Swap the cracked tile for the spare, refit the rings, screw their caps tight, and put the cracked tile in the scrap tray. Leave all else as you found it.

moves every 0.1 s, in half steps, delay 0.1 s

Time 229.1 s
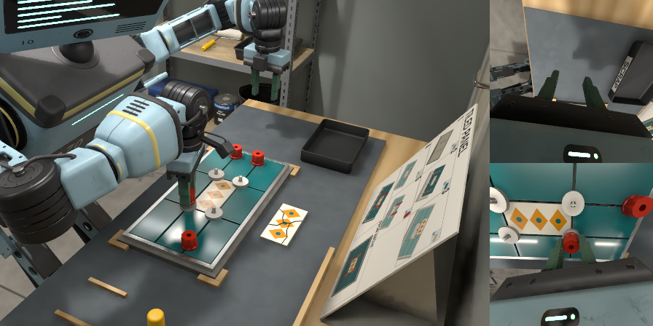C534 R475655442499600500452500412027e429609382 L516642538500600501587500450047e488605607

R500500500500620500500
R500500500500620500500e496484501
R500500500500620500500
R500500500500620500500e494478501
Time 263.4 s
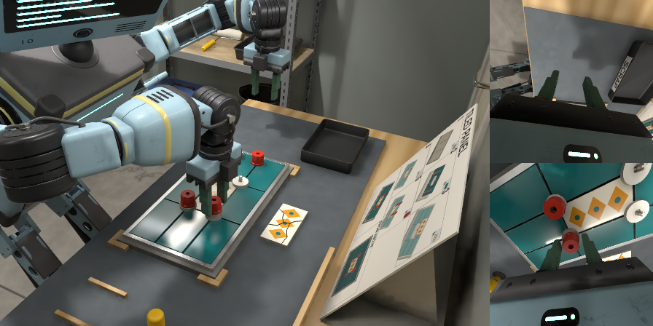C534 R489655436500600500537500593039e430599386 L516642538500600501587500450047e488604607

R500502500498380500500
R500500500498380500500e504516497
R500500500500380500500
R500500500500380500500e502510498
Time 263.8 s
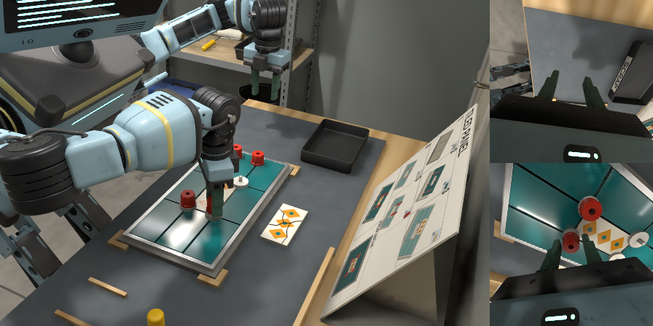C534 R489655436500600500451500587039e431602386 L516642538500600501587500450047e488604607

R500500500500380500500
R500498500500380500500
R500500500500380500500e504514499
R500502500500380500500
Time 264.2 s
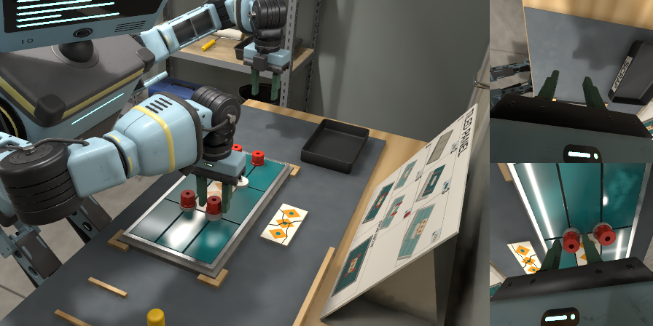C534 R489655436500600500401500516039e431605385 L516642538500600501587500450047e488604607

R500500500500380500500
R500500500500380500500e504510501
R500500500500380498500
R500500500500382498500
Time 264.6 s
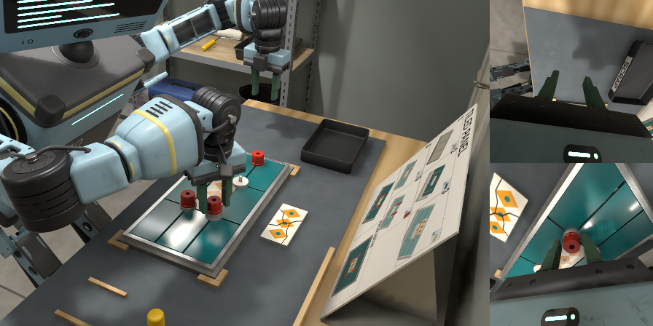C534 R489655436500600500426500433039e432608385 L516642538500600501587500450047e488605607

R500500498498384500500e502510500
R500500500498384500500
R500500500500386500461e502508500
R500502500500420500500
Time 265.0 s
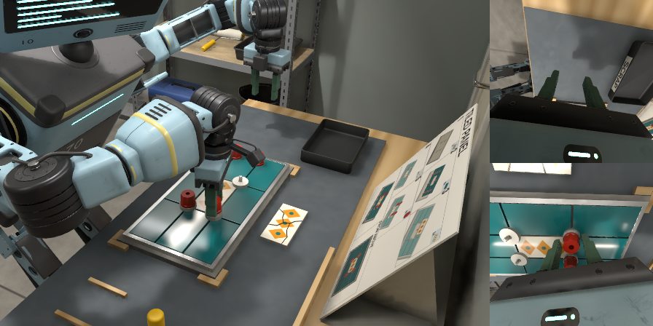C534 R489655436500600500503500400032e432610385 L516642538500600501587500450047e488604607

R500500500500466500500
hold
R500500500500502500500
R500500500500534500500
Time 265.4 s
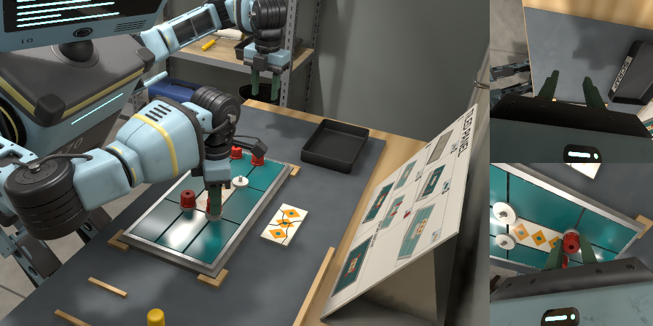C534 R489655436500600500518500402029e433611385 L516642538500600501587500450047e488604607

R500502500500580500500e496490499
R500502500500608500500
R500502500500614500500
R500502500500616500500e496488499
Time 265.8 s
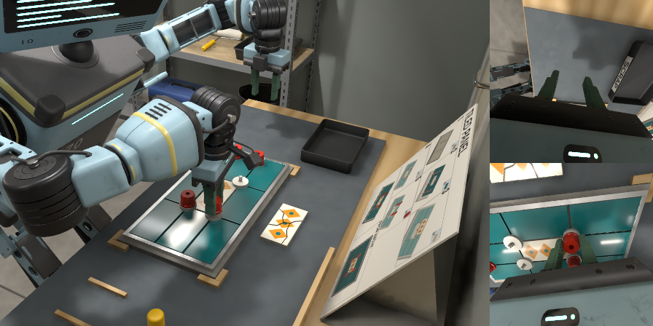C534 R489655436500600500450499413029e432609385 L516642538500600501587500450047e488604607

R500502500500618500500
R500502502500620500500
R500502502500620500500e496486501
R500502502500622500500
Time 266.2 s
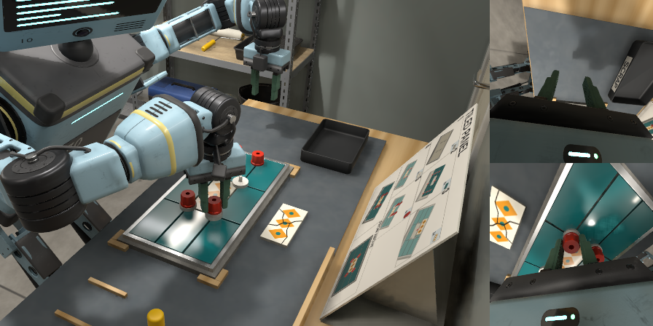C534 R489655436499600500400499495029e432606385 L516642538500600501587500450047e488604607

R502502502500620500500
R502502502500620498500e494484499
R502502502500620498500
R502502502500620500500e494482501
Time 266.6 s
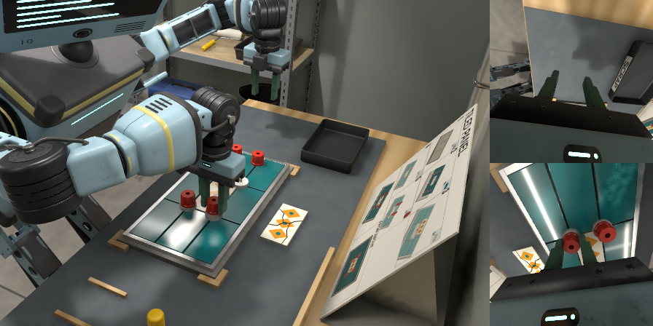C534 R489655436499600500426500568029e431603386 L516642538500600501587500450047e488604607

R502502502500620498500
R502502502500620498500
R502500502500620500500e499482506
R502500502500622498500
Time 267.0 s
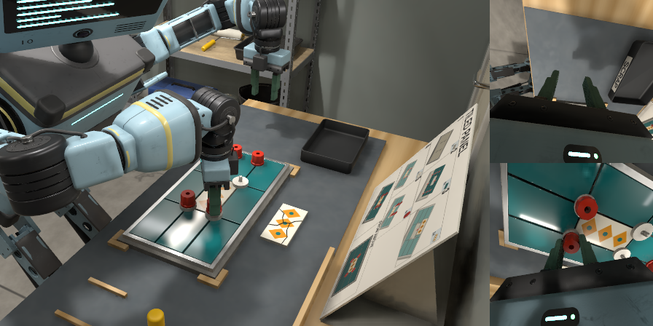C534 R489655436499600500507500600029e430600386 L516642538500600501587500450047e488604607

R502500502500620498500e495478505
R502500500500620500500
R502500500500620500500e495476507
R502500500500622498500
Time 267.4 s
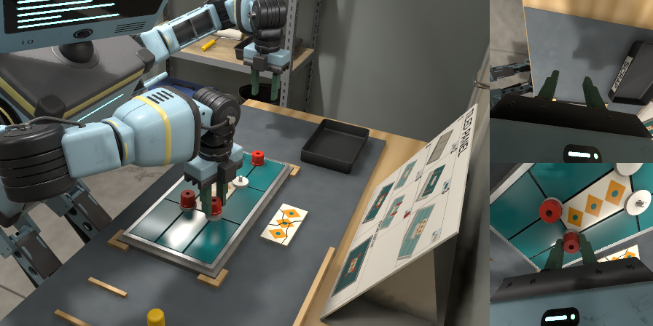C534 R489655436499600500582501557029e429595387 L516642538500600501587500450047e488605607

R502500500500620498500
R502500500500618500500e498480509
R502500500500620500500
R502500500500594500500e496478509
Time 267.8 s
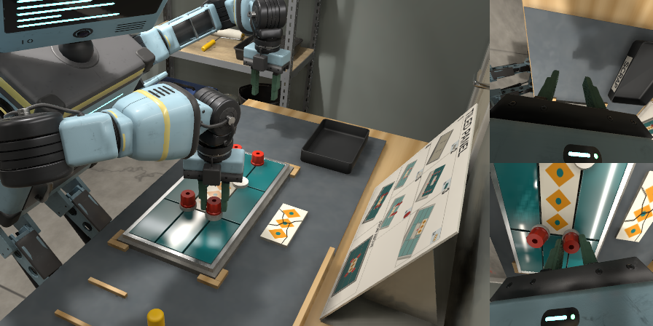C534 R489656436499600500596501471029e429591389 L516642538500600501587500450047e488604607

R502500500500546500500
hold
hold
R500500500500500500514
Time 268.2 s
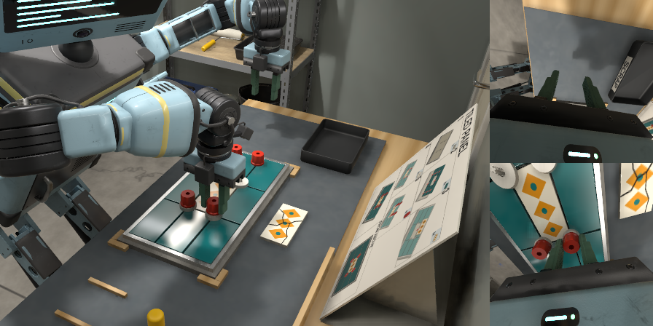C534 R489656436499600500588500452029e428589390 L516642538500600501587500450047e488604607

R500500500500500500509
hold
hold
R500500500500490500500
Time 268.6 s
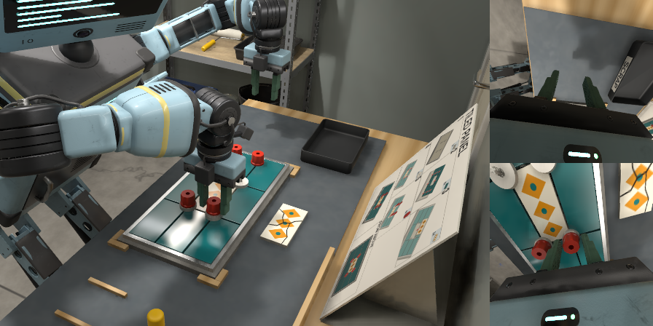C534 R489656436499600500588500453038e428589390 L516642538500600501587500450047e488604607

R500500500500450500500
R500500500500406500500
R500502500500384500500e505520493
R500502500500380500500
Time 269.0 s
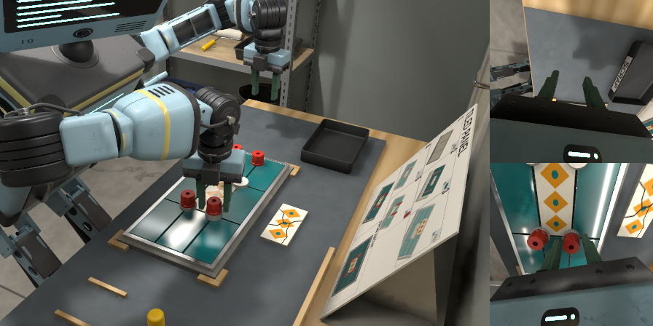C534 R489656436500600500600500508038e429593388 L516642538500600501587500450047e488604607

R500500500500380500500
R500500500500380500500e503520493
R500500500500380500500
R500500500498380498500e503516495
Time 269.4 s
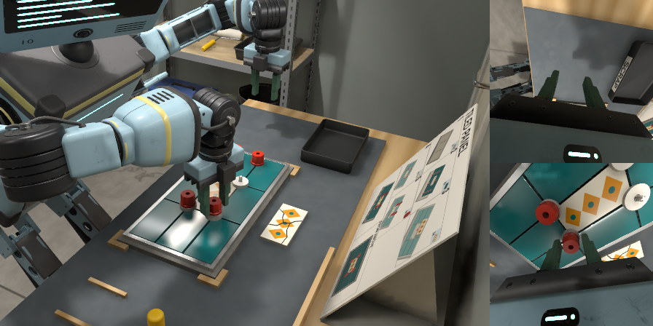C534 R489656436500600500555500583038e430598387 L516642538500600501587500450047e488605607

R500500500500380500500
R500500500500380500500e504514497
R500502498500380500500
R500498500500380500500
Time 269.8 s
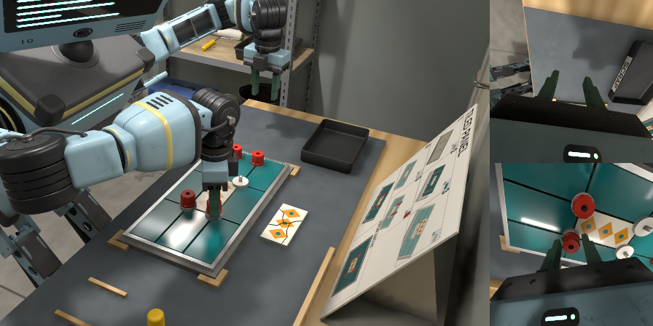C534 R489656436500600500459500591038e430601386 L516642538500600501587500450047e488604607

R500500500498380500500e504514499
R502500500498380500500
R500500500500380500500e502512498
R500500500500380500500
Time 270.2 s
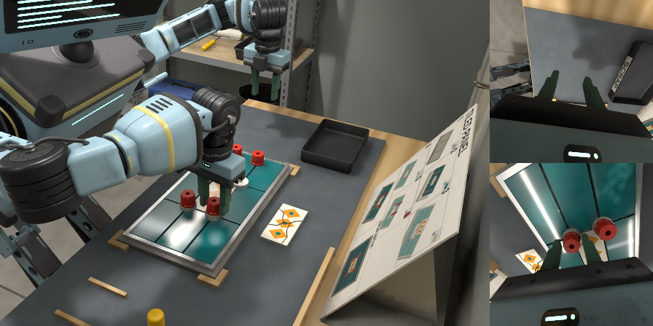C534 R489655436500600500406500535038e431605385 L516642538500600501587500450047e488605607

R500502500500380500500
R500500500500378500500e502514498
R500500500500380500500
R500500500500380498500e500506498
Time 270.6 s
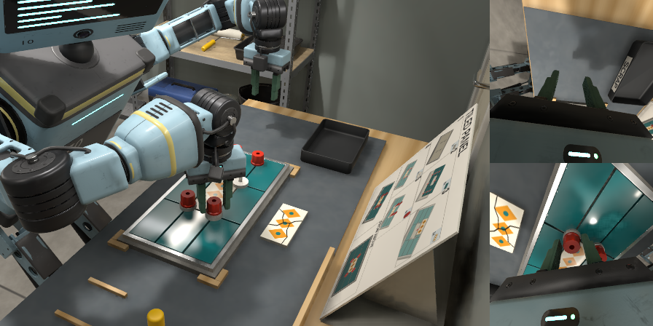C534 R489655436500600500414500449038e432608385 L516642538500600501587500450047e488605607

R500502500500382500500
R500500500498384500500
R500500500500386500500e502510500
R500500500500390500461
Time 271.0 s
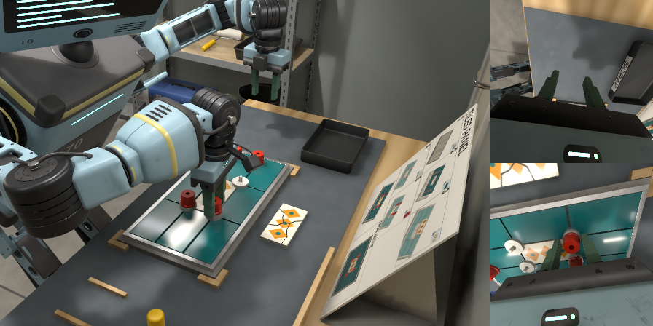C534 R489656436500600500494500400038e432610385 L516642538500600501587500450047e488604607

R500500500500426500500
R500500500500468500500
hold
R500500500500504500500
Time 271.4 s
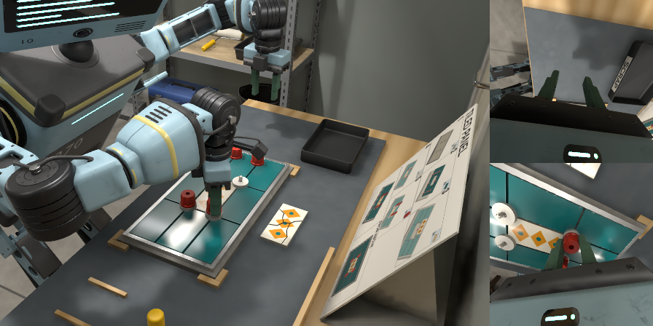C534 R489656436500600500518500402028e433611385 L516642538500600501587500450047e488604607

R500500500500540500500e498492502
R500502500500584500500
R500502500500608500500e496488499
R500502500500612500500
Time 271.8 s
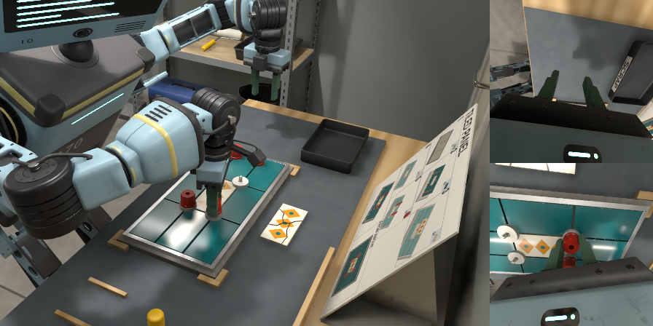C534 R489656436500600500467500406028e432610385 L516642538500600501587500450047e488604607

R500502500500616500500
R500502500500620500500e498486502
R500502502500620500500
R500502502500620500500
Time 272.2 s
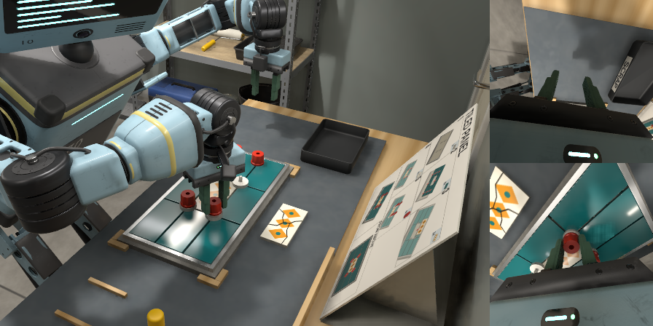C534 R489656436499600500406499465028e432607385 L516642538500600501587500450047e488605607

R500502502500620500500e498486502
R500502502500620500500
R502502502500620500500
R502502502500620500500e498488502
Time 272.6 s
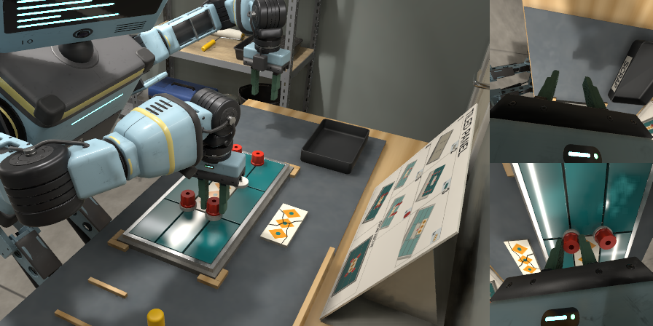C534 R489656436499600500414499552028e431605385 L516642538500600501587500450047e488605607

R502502502500620498500
R502502502500620498500e496484503
R502500502500620500500
R502500502500620500500e497480505
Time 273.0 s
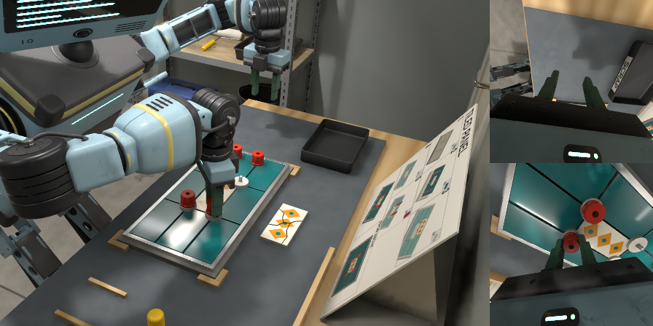C534 R489656436499600499486500599028e431602386 L516642538500600501587500450047e488605607

R502500502500622498500
R502500502500622498500e495480503
R502500500500620500500
R502500502500620498500e495480505
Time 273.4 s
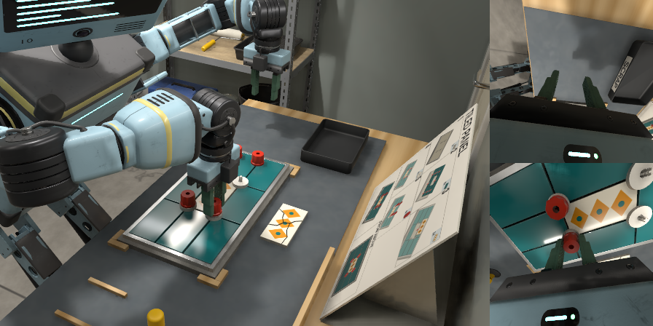C534 R489656436499600500569501572028e430598387 L516642538500600501587500450047e488604607

R502500502500620498500e496474509
R502500502500620500500
R502500502500620498500e495478507
R502500502500620498500
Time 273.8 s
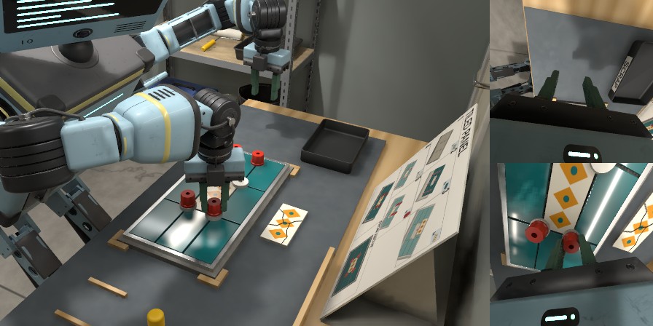C534 R489656436499600500598501480028e429593389 L516642538500600501587500450047e488604607

R502500502500588498500e495480507
R502500502500540498500
R502500502500510498500
hold
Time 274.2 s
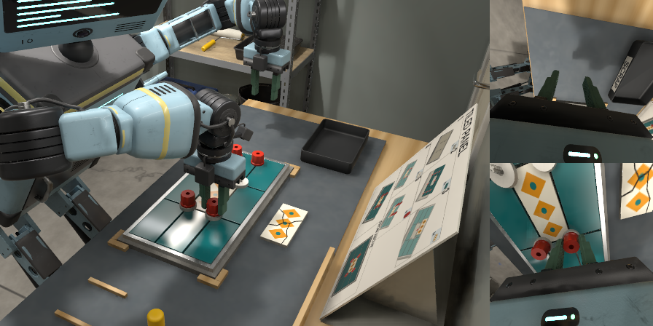C534 R489656436499600500588501452028e429590390 L516642538500600501587500450047e488604607

R502500502500498498515
R502500502500498498511
hold
hold
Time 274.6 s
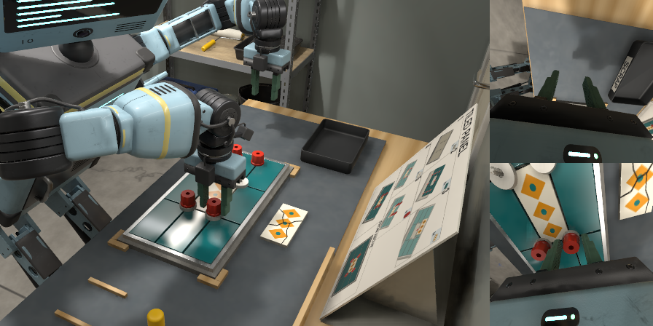C534 R489656436500600500588500452039e429590390 L516642538500600501587500450047e488604607

hold
R500500498500468500500
R500500498500420500500
R500500500500390500500e502520491
R500500500500382500500
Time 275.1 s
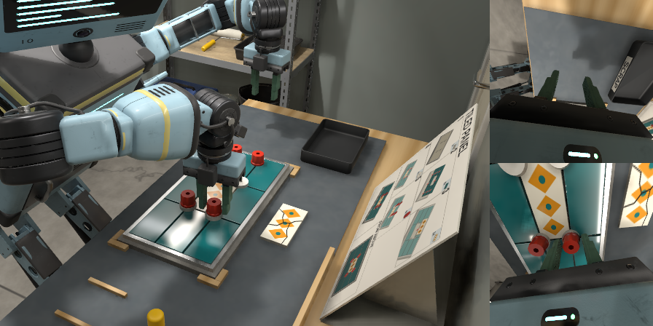C534 R489656436500600500599500489039e429593388 L516642538500600501587500450047e488604607

R500500500498380500500e505520495
R500500500498380500500
R500500500500380502500e503516495
R500502500500380502500
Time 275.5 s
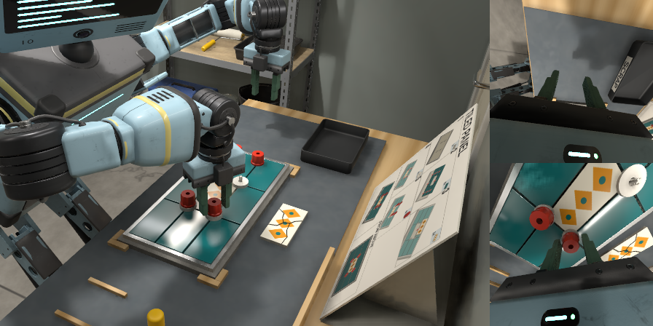C534 R489656436500600500571500570039e430598387 L516642538500600501587500450047e488604607

R500500500500380500500
R500500500500380500500e501518494
R500500500500380500500
R500500500500380500500e504512499
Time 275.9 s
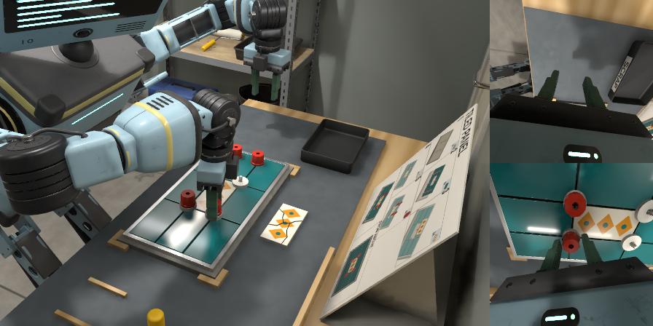C534 R489656436500600500489500599039e431602386 L516642538500600501587500450047e488604607

R500502498498380500500
R500500500500380498500
R500500500500380500500e502512498
R500500500500380500500
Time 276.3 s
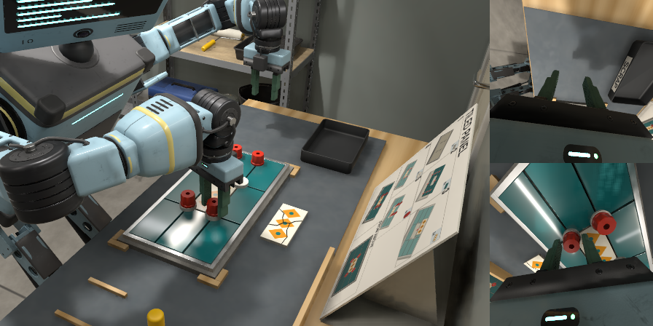C534 R489656436500600500415500553039e431605385 L516642538500600501587500450047e488605607

R500500500500380500500
R500500500500380500500e502514498
R500500500498380500500
R500500500498380498500e502508500
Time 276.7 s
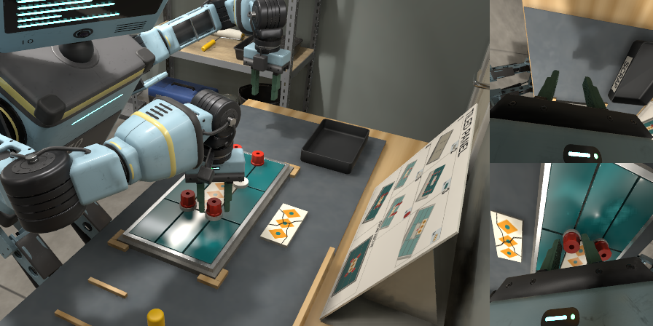C534 R489656436500600500406500467039e432608385 L516642538500600501587500450047e488604607

R500502500500382500500
R500500500500384500500e502510500
R500500500500386500500
R500500500500386500500e502508500
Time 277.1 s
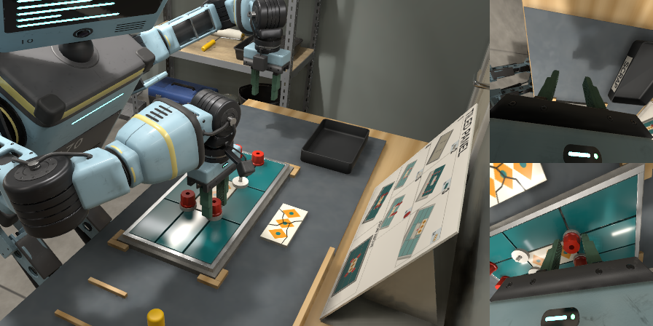C534 R489656436500600500475500403039e432611385 L516642538500600501587500450047e488605607

R500500500500406500461
R500500500500452500500
hold
hold
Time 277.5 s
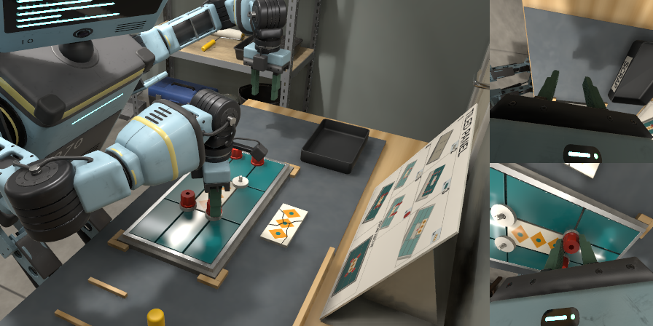C534 R489656436500600500518500402028e433612385 L516642538500600501587500450047e488604607

R500500500500500500500
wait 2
R500500500500544500500e500494500
R500502500500588500500
R500502500500604500500e496490499
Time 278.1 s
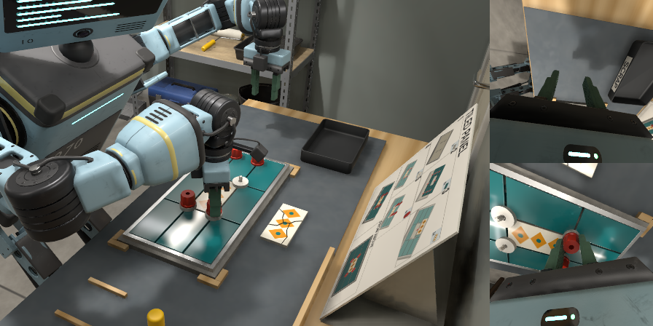C534 R489656436500600500496500400028e432611385 L516642538500600501587500450047e488604607

R500502500500604500500
R500502500500604500500e496490499
R500502500500604500500
R500502502500606500500
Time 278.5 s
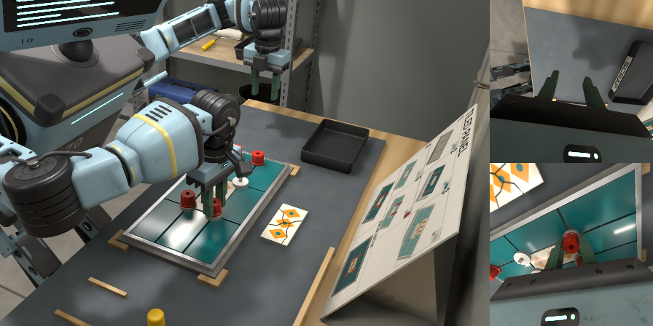C534 R489656436500600500427500432028e432609385 L516642538500600501587500450047e488605607

R500502502500606500500e498486502
R500502502500604500500
R500502502500604500500
R500502502500606500500e498488502
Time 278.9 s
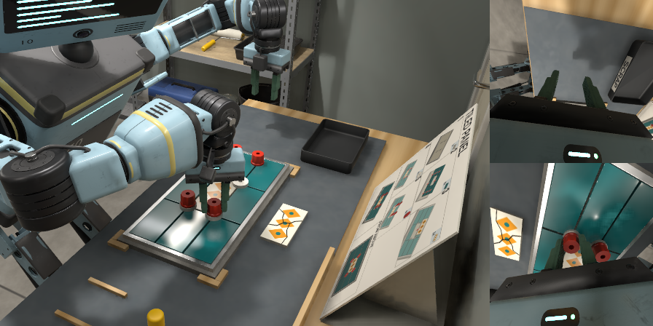C534 R489656436500600500400500504028e432607385 L516642538500600501587500450047e488605607

R502502502500606500500
R502502502500604500500
R502502502500604500500e496488501
R502502502500606498500
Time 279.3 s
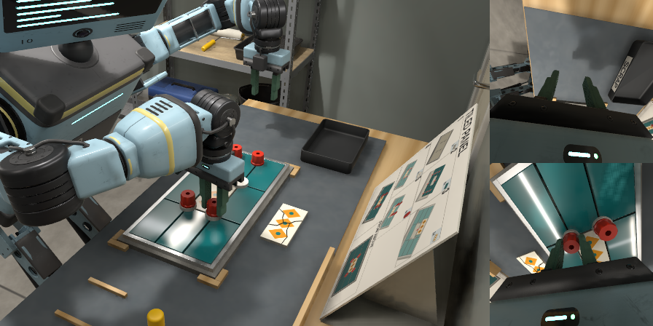C534 R489656436499600500432500573028e431604386 L516642538500600501587500450047e488605607

R502502502500606498500e499484504
R502502502500604500500
R502502502500604500500e496484503
R502502502500606498500
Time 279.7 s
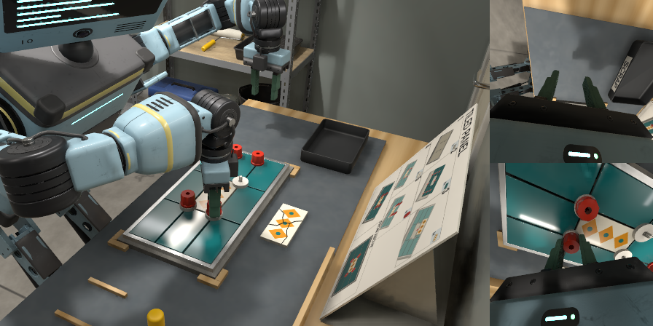C534 R489657436499600500504500600028e431601386 L516642538500600501587500450047e488604607

R502502502500606498500
R502502500500606500500e497482505
R502502500502606500500
R502502500500610498500
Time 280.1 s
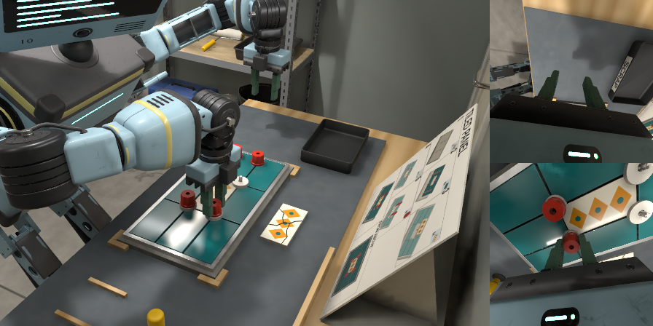C534 R489657436499600500579500562030e430597387 L516642538500600501587500450047e488604607

R502502502500602500500e497482507
R502500502500564500500
R502500500500526500500
hold
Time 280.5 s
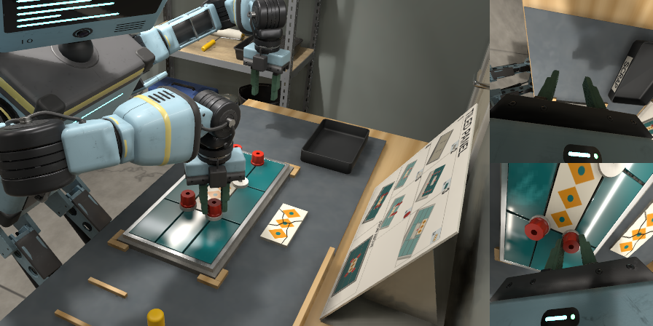C534 R489657436499600499598501519028e430595388 L516642538500600501587500450047e488604607

hold
R502500502500504500515
R502500502500504500512
hold
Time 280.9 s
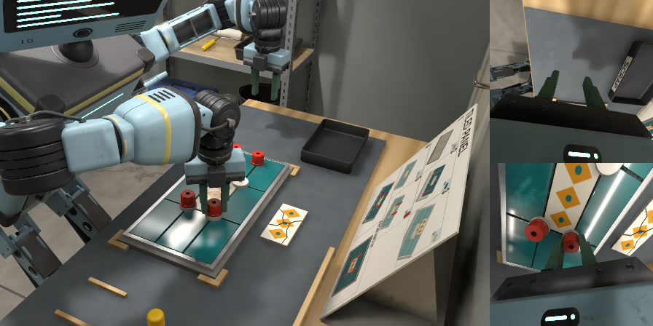C534 R489657436499600500598501518042e430595388 L516642538500600501587500450047e488604607

hold
R498496500 L499500496500500500496
R498476500 L493502483
R497454496 L485506464500502500500
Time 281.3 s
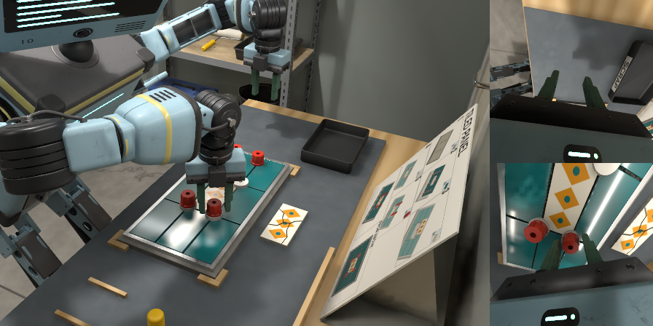C534 R489656436499600500599501517040e429594388 L516642537500600501587500450043e489604606

R483446477 L476510440
R463452456500500500540 L470512422500502500500
R446468435500500500540e435488450 L467512413500504500500
R435484421500500500540e421496440 L465514413
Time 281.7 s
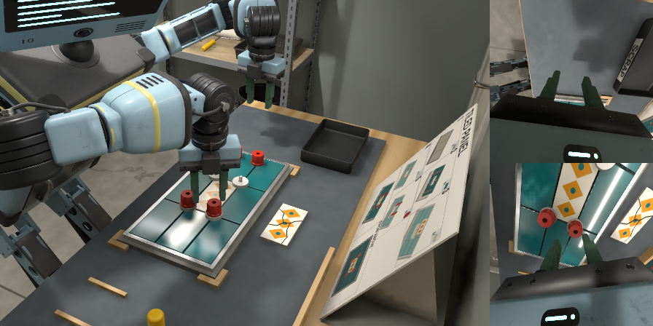C534 R484645430500600500599500517054e420590382 L511644524500600501586500449043e495600596

R431492418500500500529e415506439 L465514413498502500500
R431494418e412512444 L465514413498504500500
R431494418e413516452 L467512417e521478422
R430494416e410518457 L468512421500502500500
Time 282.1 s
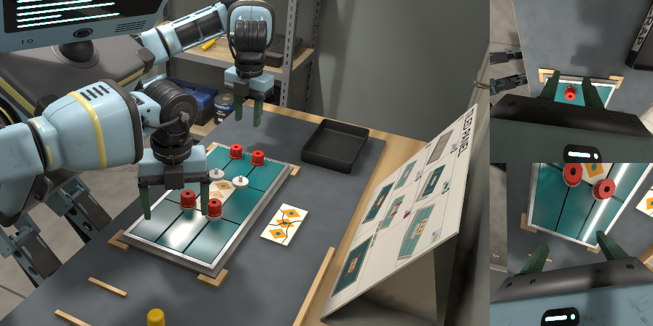C534 R469644412500600500599500517090e402593369 L503647505500600501584500447043e501596580

R430494416e409520463 L475510438500502500500
R431494418 L483508456
R431492420 L492502479
R434492421
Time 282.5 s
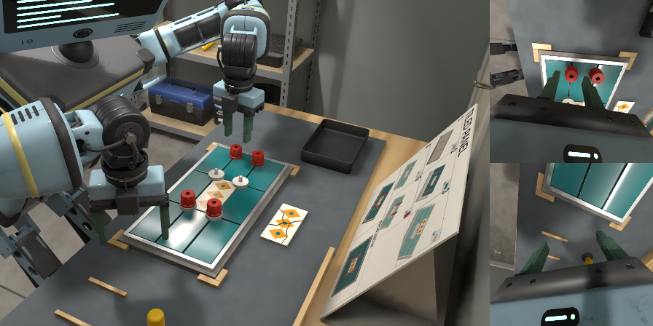C534 R454642394500600500599500517090e382598362 L499649493500600501584500446043e503594569

R446494435
R462498454 L500500500
R483500477
hold
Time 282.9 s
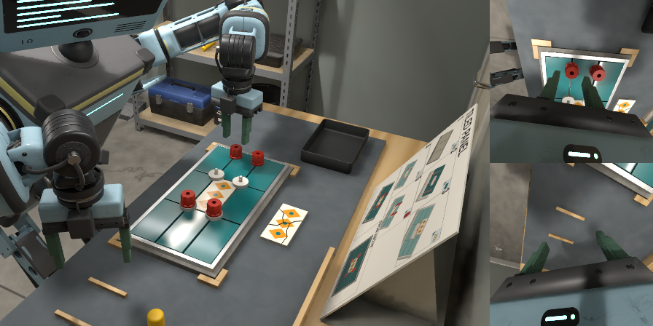C534 R444641381500600500599500517090e372603360 L498649493500600501584500446043e503594569

R500498500500500500500
hold
L500502500
L502516500
